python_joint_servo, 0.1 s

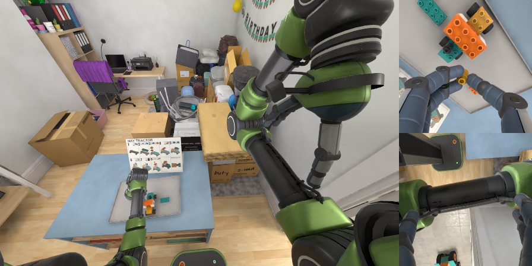R joints -5 79 127 -3 115 2, 276 -199 1592, 0 0 -100, 100 0 0, 126, tips 0 -75 146, 12 74 147, -12 74 147. L joints 8 3 95 -34 -111 -58, 463 335 932, 16 4 -99, -71 69 -9, 3, tips 0 10 144, 12 -10 146, -12 -11 146. Torso joints 785. Base. Camera 117 -6 1794, 71 -6 -70, -8 -100 0
right.servo_j([-0.082, 1.371, 2.209, -0.058, 2.004, 0.039])
right.gripper.move(0.126)
right.move_thumb(0.000, -0.075, 0.146)
right.move_index(0.012, 0.074, 0.147)
right.move_middle(-0.012, 0.074, 0.147)
left.servo_j([0.142, 0.044, 1.654, -0.592, -1.944, -1.009])
left.gripper.move(0.003)
left.move_thumb(0.000, 0.010, 0.144)
left.move_index(0.012, -0.010, 0.146)
left.move_middle(-0.012, -0.011, 0.146)
torso.move(0.785)
base.move(0.000, 0.000, 0.000)

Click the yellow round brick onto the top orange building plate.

right.servo_j([-0.082, 1.372, 2.210, -0.058, 2.003, 0.038])
left.servo_j([0.085, 0.036, 1.662, -0.674, -1.905, -1.322])
left.gripper.move(0.000)
left.move_thumb(0.000, 0.003, 0.142)
left.move_index(0.012, -0.006, 0.144)
left.move_middle(-0.012, -0.002, 0.143)
